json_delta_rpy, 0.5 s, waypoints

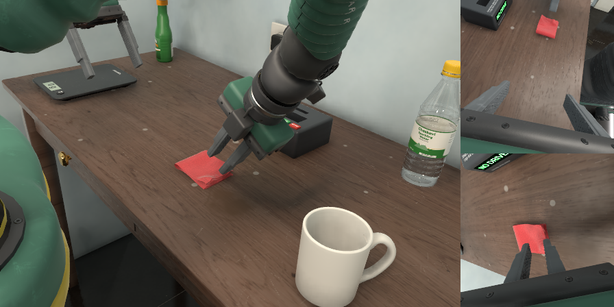R 487 -111 50, 7 55 -83, -10 -83 -55, 24. L 528 213 120, -7 -56 -83, -99 11 1, 100. Base. Camera 32 -472 405, 69 52 -51, 62 -78 4

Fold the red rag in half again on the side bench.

{"right": {"position": {"x": 12.7, "y": 29.8, "z": -1.2}, "rotation": {"roll": -22.3, "pitch": 3.0, "yaw": -0.6}, "grip": 0.53}, "left": {"position": {"x": 0.5, "y": 0.5, "z": -0.3}}, "base": {"forward": 0.0, "left": 0.2, "turn_left": 0.0}}
